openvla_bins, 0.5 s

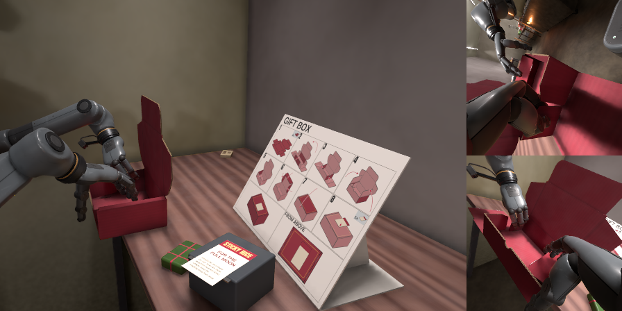R -305 114 809, 0 86 50, 64 -39 67, 96, tips 17 -13 122, 29 106 123, 6 108 125, -18 106 121. L -320 80 1036, 47 81 36, -22 -29 93, 0, tips 15 -39 122, 24 -54 125, 6 -51 124, -13 -47 120. Base. Camera 429, 2 -96 -29

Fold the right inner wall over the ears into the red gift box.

131 128 132 144 173 142 255 128 128 128 128 128 128 128 128 128 128 129 128 128 128 128 128 128 128 0 128 128 128 128 128 128 128 128 128 128 128 128 128 128 128
